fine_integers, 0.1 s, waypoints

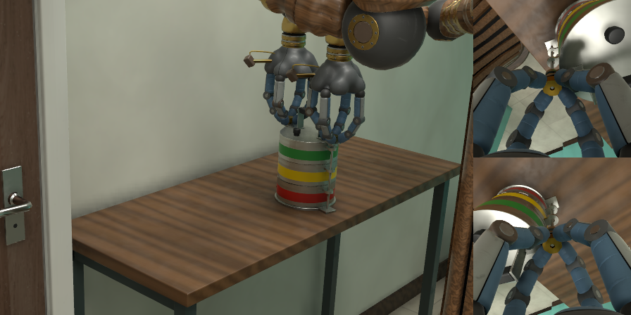R 586 -241 190, 0 0 -100, 13 -99 0, 17, tips 0 -18 177, 18 -3 177, 6 18 176, -18 4 176. L 419 -186 191, 0 0 -100, 99 12 0, 17, tips 0 18 178, 17 -6 176, -7 -18 177, -19 5 176. Camera -506 1327 711, 59 -74 -32, -77 -63 4
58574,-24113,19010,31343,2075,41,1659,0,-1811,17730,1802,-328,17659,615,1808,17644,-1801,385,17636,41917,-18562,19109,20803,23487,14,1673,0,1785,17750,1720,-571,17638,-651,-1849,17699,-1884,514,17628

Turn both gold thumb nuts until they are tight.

58554,-24110,19210,31263,3319,-95,223,100,38,16631,-703,864,16007,-691,-942,15894,798,-900,15886,41897,-18556,19309,20739,23604,-69,311,0,58,16768,-581,-74,16239,-103,602,16200,365,34,16279
